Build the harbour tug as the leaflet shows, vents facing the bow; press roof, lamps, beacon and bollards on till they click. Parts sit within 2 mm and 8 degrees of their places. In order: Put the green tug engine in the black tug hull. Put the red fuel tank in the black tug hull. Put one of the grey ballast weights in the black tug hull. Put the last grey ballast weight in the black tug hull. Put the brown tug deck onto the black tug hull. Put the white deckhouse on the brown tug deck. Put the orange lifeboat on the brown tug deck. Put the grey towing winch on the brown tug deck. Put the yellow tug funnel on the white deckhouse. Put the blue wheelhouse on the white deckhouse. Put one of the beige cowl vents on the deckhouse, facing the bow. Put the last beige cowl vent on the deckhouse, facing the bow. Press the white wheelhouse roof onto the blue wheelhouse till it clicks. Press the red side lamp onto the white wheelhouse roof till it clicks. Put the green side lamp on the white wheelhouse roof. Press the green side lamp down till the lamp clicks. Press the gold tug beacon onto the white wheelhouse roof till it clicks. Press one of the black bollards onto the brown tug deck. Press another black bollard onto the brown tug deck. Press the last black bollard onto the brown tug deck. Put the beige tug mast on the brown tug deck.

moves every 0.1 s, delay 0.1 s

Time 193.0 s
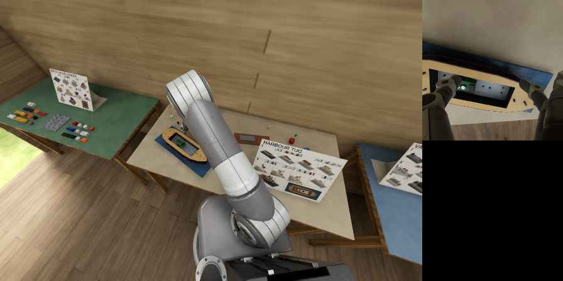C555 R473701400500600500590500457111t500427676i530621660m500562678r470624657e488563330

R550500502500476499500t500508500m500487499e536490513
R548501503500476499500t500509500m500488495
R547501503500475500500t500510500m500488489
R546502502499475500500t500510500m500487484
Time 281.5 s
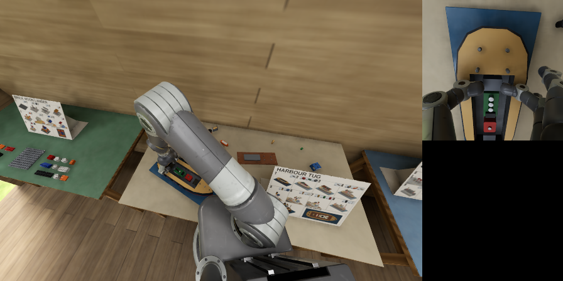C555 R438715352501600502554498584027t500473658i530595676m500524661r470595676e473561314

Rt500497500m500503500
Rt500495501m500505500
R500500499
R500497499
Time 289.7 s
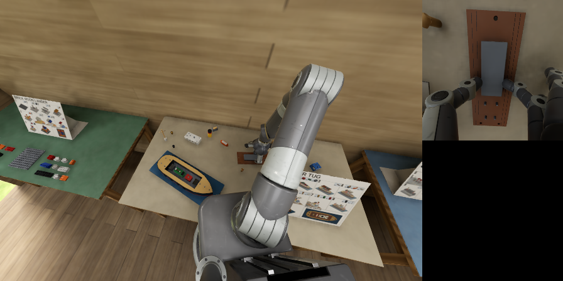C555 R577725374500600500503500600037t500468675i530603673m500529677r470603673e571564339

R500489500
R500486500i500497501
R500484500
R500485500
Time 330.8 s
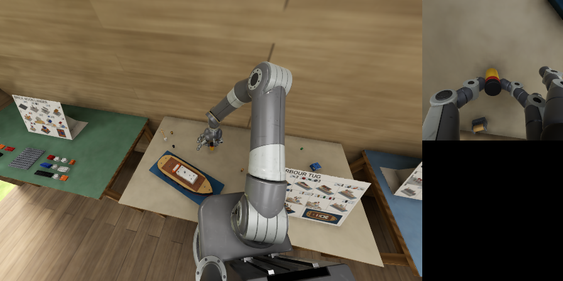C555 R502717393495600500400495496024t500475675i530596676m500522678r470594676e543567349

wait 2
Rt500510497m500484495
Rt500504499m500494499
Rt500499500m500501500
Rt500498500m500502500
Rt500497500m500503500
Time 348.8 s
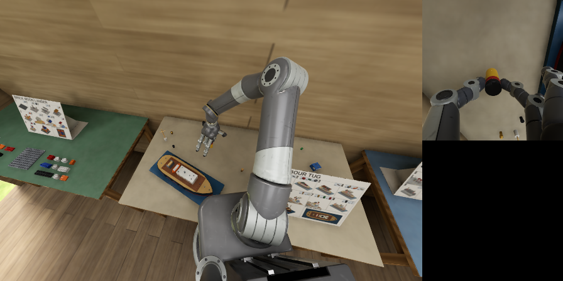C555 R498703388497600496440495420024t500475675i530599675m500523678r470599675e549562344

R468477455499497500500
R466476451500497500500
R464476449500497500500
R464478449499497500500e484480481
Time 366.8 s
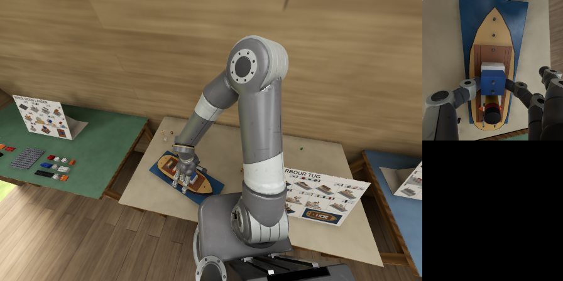C555 R472697331498600497447496416037t500469675i530596676m500530677r470597676e523543327

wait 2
R500505500
R500503500
R500500500
R500498500
R500496500
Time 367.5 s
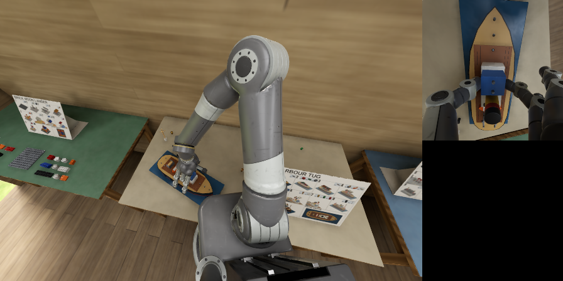C555 R472696330498600497446496416038t500469675i530596676m500530677r470597676e524543326

R500494500
hold
R501499500
hold
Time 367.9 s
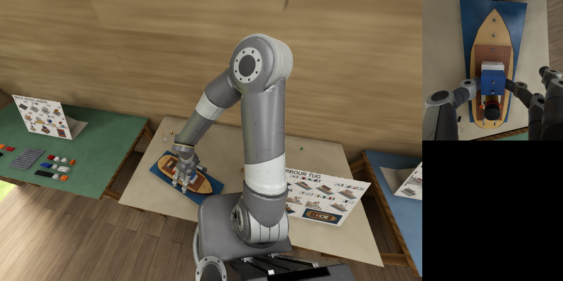C555 R472694330498600497447496416038t500468675i530596676m500530677r470597676e525542325

hold
R500502499
R499504499
R499504500
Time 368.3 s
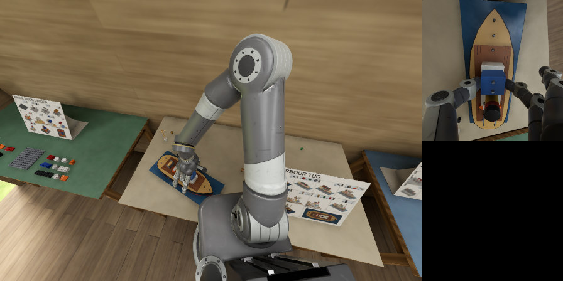C555 R472695330498600497446496416038t500468675i530596676m500530677r470597676e525542325

R500504500
R500504500
R500505500
R500507500
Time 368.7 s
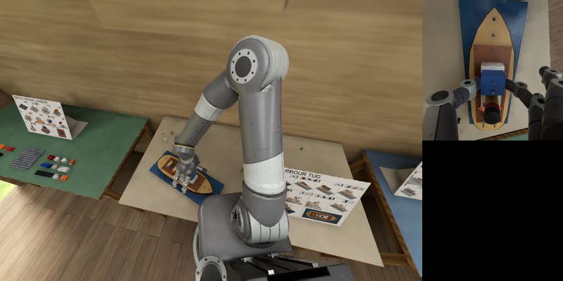C555 R472696330498600497447496416038t500469675i530596676m500530677r470597676e524543326

R501508500
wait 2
R500505499
R500503499
R500500500
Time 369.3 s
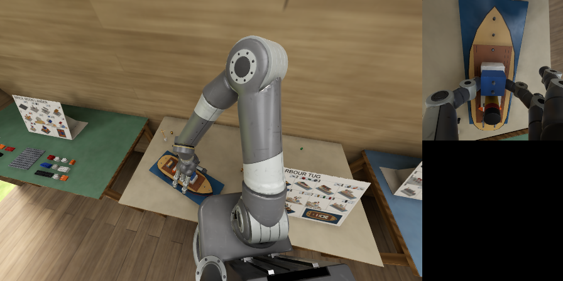C555 R471697330498600497447496416037t500469675i530596676m500530677r470597676e523543326

R501497500
R500495500
R500494499
hold
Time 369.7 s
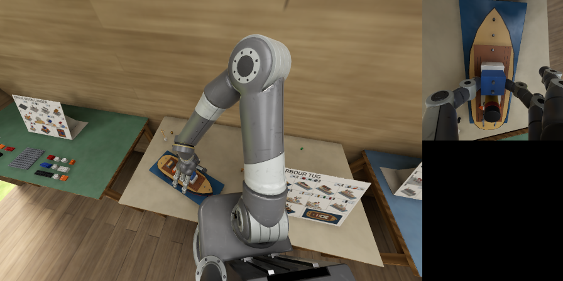C555 R472695330498600497447496416038t500468675i530596676m500530677r470597676e525542326

hold
hold
R500491500
R500481500
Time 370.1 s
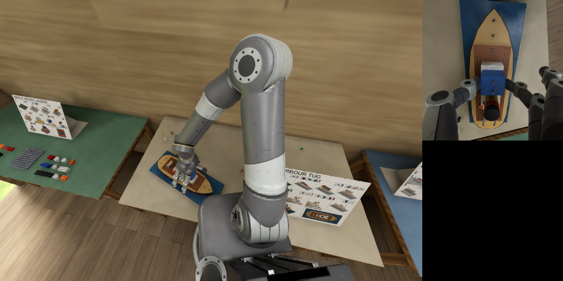C555 R472694330498600496447496416038t500468675i530596676m500530677r470597676e525542325

R501470500
R501464500500502500500
R500469500500514500500
R500479500499527500500
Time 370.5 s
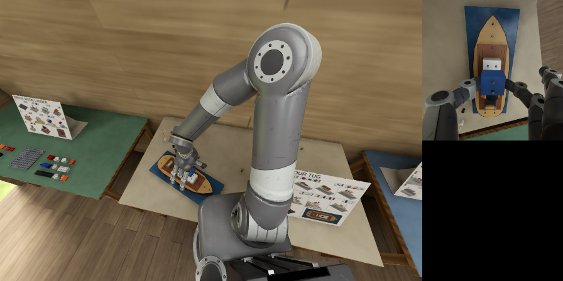C555 R472681330498600497443497418038t500468675i530596676m500530677r470597676e532535316

R499486500499534500500
R500490500500536500500
R500492500500536500500
R500493500499537500500
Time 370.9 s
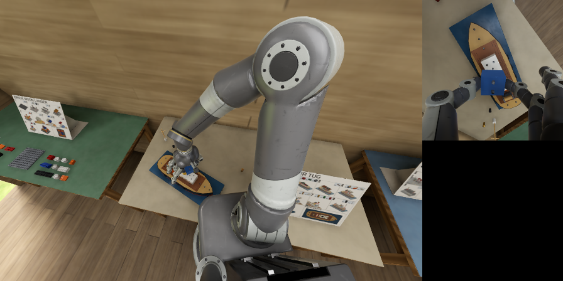C555 R472675330496600499410496457038t500468675i530596676m500530677r470597676e532530306

R500493500499537500500
R501493500500536500500
R501493499500536500500
R500493499500537500500
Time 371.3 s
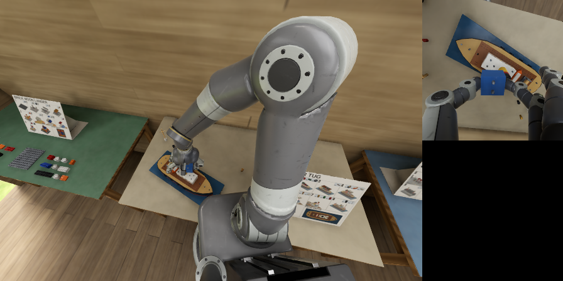C555 R472671330496600500401496513038t500468675i530596676m500530677r470597676e529527298

R500494500500537500500
R500495500500536500500
R500497499499536500500
R500500500500537500500
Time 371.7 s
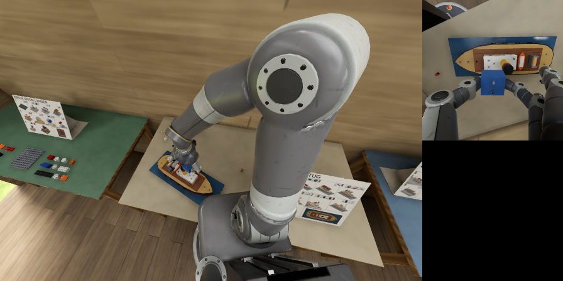C555 R472669330497600502424496564038t500468675i530596676m500530677r470597676e527525292

R500503501500537500500
R500505500500537500500
R500507499500537500500
R500507499500537500500
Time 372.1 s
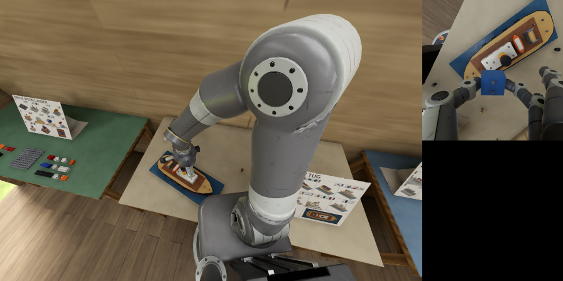C555 R472671330499600503471496596038t500468675i530596676m500530677r470597676e524525291

R500508500500537500500
R500508500500537500500
R500509500500536500500
R500513500500534500500e491505512
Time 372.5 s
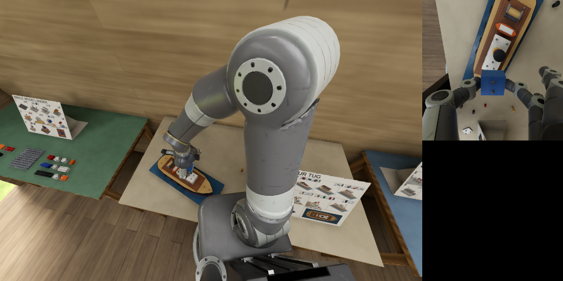C555 R472674330501600503528497596038t500468675i530596676m500530677r470597676e521526293

R500528499500522500500
R500540500500509500500
R500538500
R500528499501500500500
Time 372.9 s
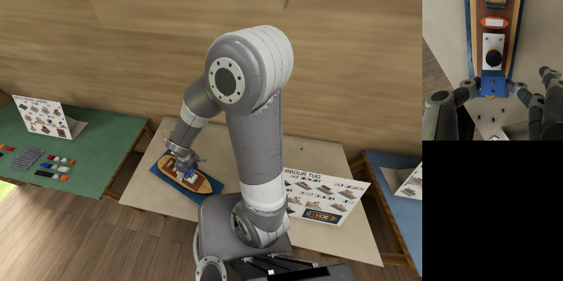C555 R472688330502600502553497585038t500468675i530596676m500530677r470597676e513531303

R501514499
R501504499
hold
hold
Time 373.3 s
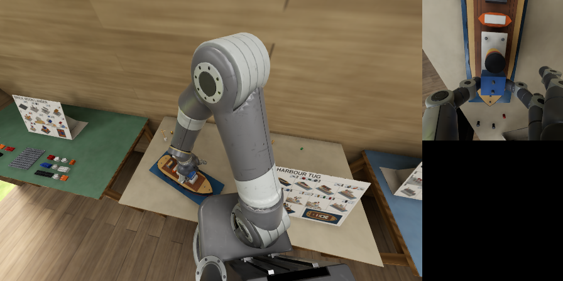C555 R472693330502600503553496585038t500468675i530596676m500530677r470597676e508535307

R500501500500501500500
R500504501
R500505501500501500500
R500505500
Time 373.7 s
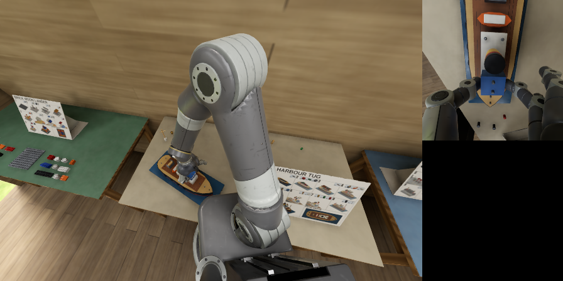C555 R472694330502600503554496584038t500468675i530596676m500530677r470597676e507535308

R500504499
R500504500
R500504500
R501504500
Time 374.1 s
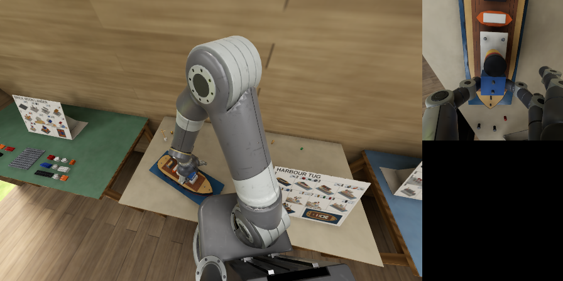C555 R472697330502600503554496584038t500468675i530596676m500530677r470597676e505537309

R501504500
R500504500
R500503500
R500501500
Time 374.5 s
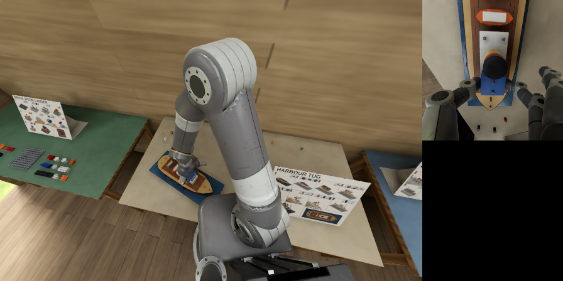C555 R472698330502600503554496584038t500468675i530596676m500530677r470597676e503538310

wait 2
Rt500507498i500499500m500489497
Rt500501500i500499500m500499500
Rt500498500i500501500m500501500
Rt500497500i500501500m500502500
Rt500496500m500503500
Rm500503500
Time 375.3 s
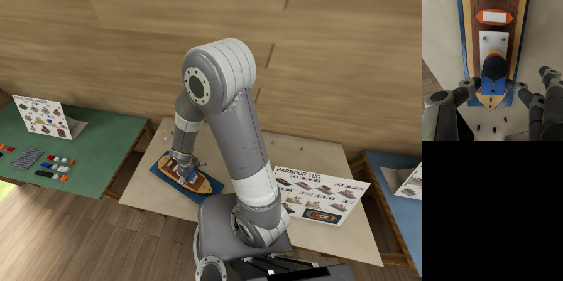C555 R472698330502600503554496584043t500466676i530596676m500532677r470597676e503538310

R500498500t500497500i500502499r500502499
R500496500i500515492m500502500r500514492
R500492500t500498500i500521487m500502501r500520487
R501487500i500519487r500520487
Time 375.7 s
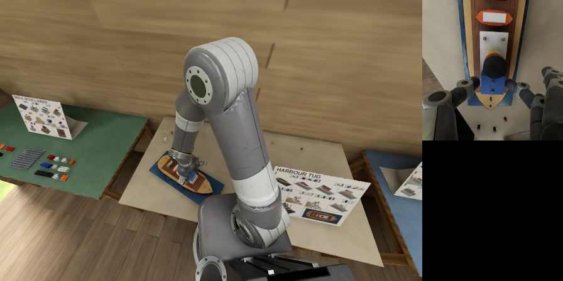C555 R472697330502600503554496584048t500463676i530605672m500535677r470604672e504537309

R502477501i500511492r500514490
R505470505r500509493
R519478518500502500500r500505496
R534492532500504500500i500505496
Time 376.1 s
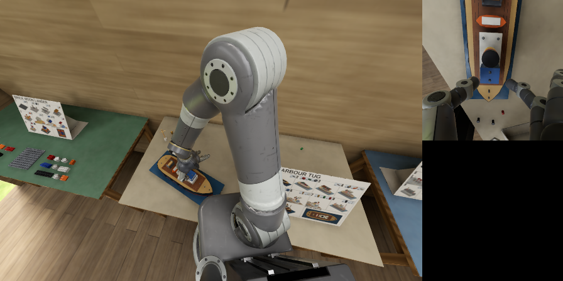C555 R474687332502600504554496584051t500462676i530617664m500536678r470622659e512532304

R541504539500505500500i500505496r500502498
R543511540500505499500i500505496e518507523
R546515535500506499500i500505496r500502498
R548516531501507499500r500503497
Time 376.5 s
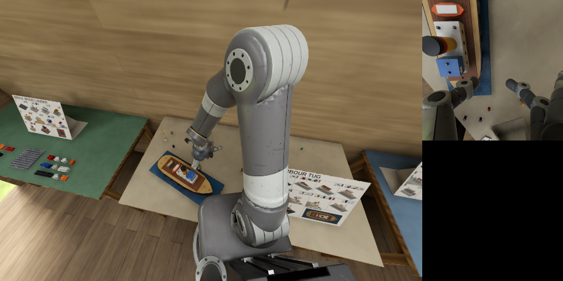C555 R492689348503600503560496580051t500462676i530622660m500536678r470622659e521533310

R552516523502508499500
R555516514502508499500i500502498
R556516504501508499500
R557516496501507499500
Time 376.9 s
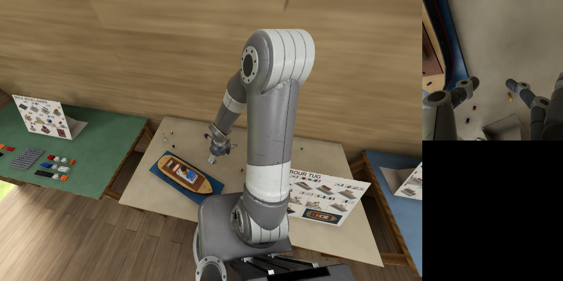C555 R515696357504600504569495572051t500462676i530623659m500536678r470622659e529536318

R556516491501506499500i500503497
R554517486501506499500
R549519486501505499500
R541521489501504499500
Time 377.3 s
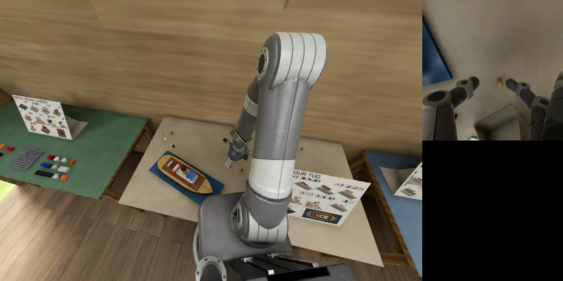C555 R540704353504600504576494565051t500462676i530622659m500536678r470622659e537539323

R528521493
R515518496
R506510498
R502503499500500499500
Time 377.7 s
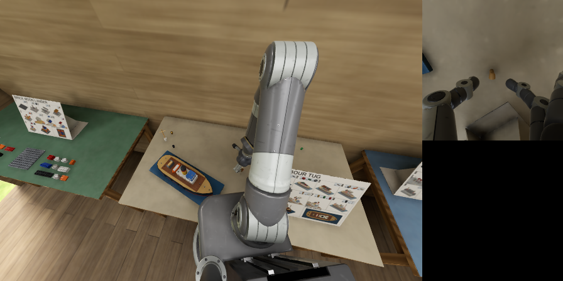C555 R550713350505600504577493563051t500462676i530622659m500536678r470622659e541546331

R500500500
hold
hold
hold
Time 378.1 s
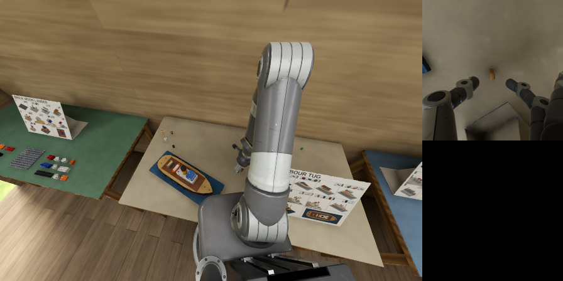C555 R550713350506600505577493563051t500462676i530622659m500536678r470622659e540547332

R500506500500501500500t500508500i500502498m500495500r500503498
R500512501500503500500t500510500
R500515501500503500500t500505500m500495500
R500515501501503499500t500505500i500503497m500495500
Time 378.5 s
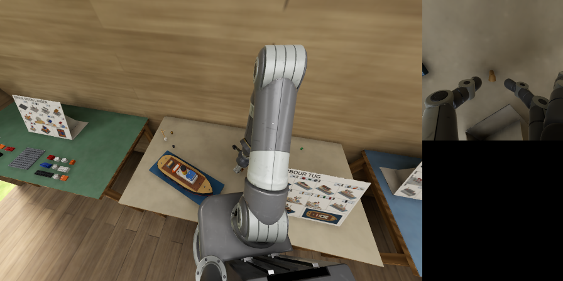C555 R550717350506600504579493561040t500468676i530621660m500532678r470624658e539549334

R501514500m500495500
R500513500500500500500t500501500m500498500
R500512500t500506499i500502498m500491498r500497503
R500510500t500502500i500504497m500496499r500500501
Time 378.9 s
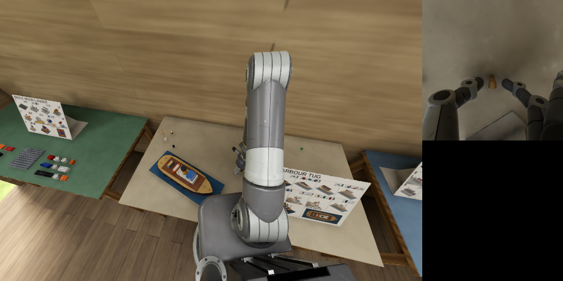C555 R551723350506600504580492560034t500471676i530621661m500528678r470624657e536555340

R499507500t500507498i500501499m500489497r500495504
R499504500t500499501i500505496m500502501r500501499e494505504
Rr500502498
R501501500t500497501i500502498m500506502r500503497
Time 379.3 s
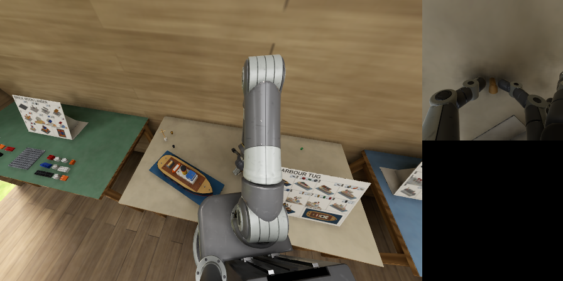C555 R550726350506600505580492560023t500475675i530624658m500522677r470619662e534559343

Rt500497501r500505496
Rt500497501i500502498r500505496
Rt500503501i500502498m500496500r500505496
Rt500504501m500495500
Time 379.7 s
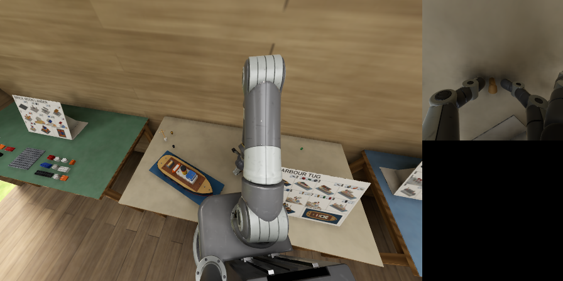C555 R550726350506600505580493560028t500474675i530622659m500526678r470623658e534559343

Rt500504500m500495500
Rt500505500m500495500
Rt500506500m500495500
Rm500495500
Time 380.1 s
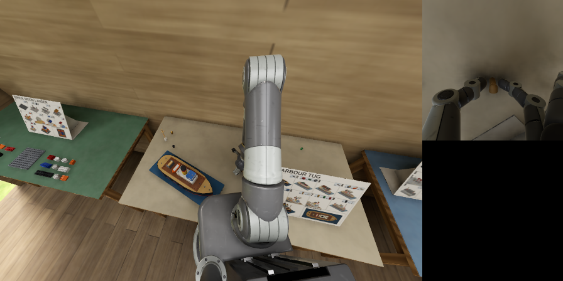C555 R550726350506600504580493560019t500477676i530621660m500520678r470623658e535558343

Rt500505500m500495500
Rt500505500m500495500
Rt500505500m500495500
Rt500502499m500497499
R501501500t500505498i500501499m500491496r500499501
